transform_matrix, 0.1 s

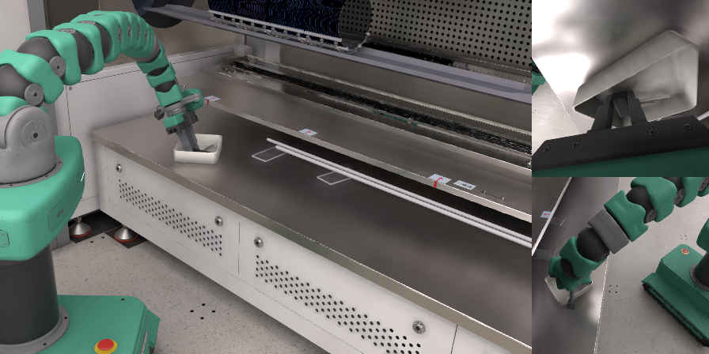R 327 625 416, 38 -19 -90, 43 90 -1, 25. Camera 474 -1099 1135, 4 91 -42, 100 -3 4
matrix: -0.818 0.431 0.381 0.327 0.386 0.903 -0.191 0.625 -0.426 -0.009 -0.905 0.416; gripper: 0.025

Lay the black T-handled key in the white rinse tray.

matrix: -0.820 0.431 0.377 0.327 0.389 0.903 -0.184 0.625 -0.419 -0.004 -0.908 0.414; gripper: 0.000
